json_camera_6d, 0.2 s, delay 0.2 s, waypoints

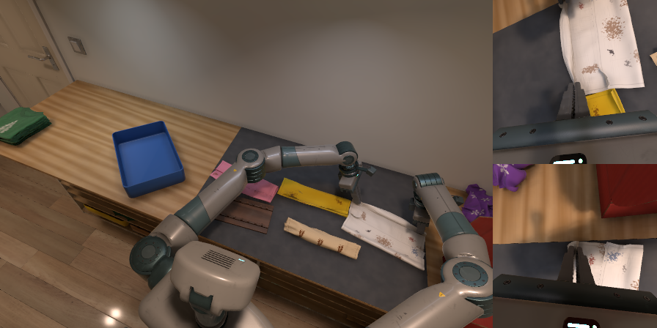R 666 248 1004, 33 70 63, -52 69 -50, 6. L 459 148 1085, 41 71 57, -52 69 -49, 3. Base. Camera 1820, 3 -67 -74
{"right": {"position": [0.666, 0.248, 1.004], "rotation": [0.785, 0.166, -0.596, -0.524, 0.691, -0.498], "gripper": 0.006}, "left": {"position": [0.459, 0.148, 1.085], "rotation": [0.747, 0.094, -0.658, -0.523, 0.694, -0.494], "gripper": 0.003}, "base": [0.000, 0.000, 0.000]}

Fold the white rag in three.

{"right": {"position": [0.657, 0.250, 0.961], "rotation": [0.767, 0.192, -0.612, -0.519, 0.746, -0.416], "gripper": 0.006}, "left": {"position": [0.450, 0.149, 1.043], "rotation": [0.707, 0.151, -0.691, -0.509, 0.787, -0.349], "gripper": 0.005}, "base": [0.000, 0.000, -0.001]}
